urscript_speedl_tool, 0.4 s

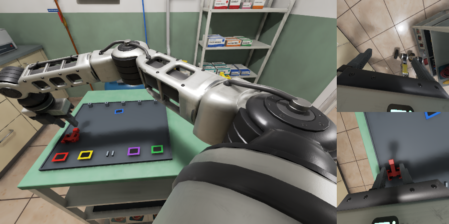R -372 352 354, -3 96 29, 100 0 9, 36. L -517 216 -160, 0 100 0, 57 0 82, 110. Base. Head -55 40. Camera 1284, 0 64 77, 100 0 0

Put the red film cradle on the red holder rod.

speedl(in_tool([-0.003, -0.007, 0.029, 0.00, 0.00, 0.00]), a=5) # right
rq_move(171) # right
speedl(in_tool([0.000, 0.000, 0.000, 0.00, 0.00, 0.00]), a=5) # left
rq_move(0) # left
set_base([0.000, 0.000, 0.000])
set_head([0.00, 0.00])
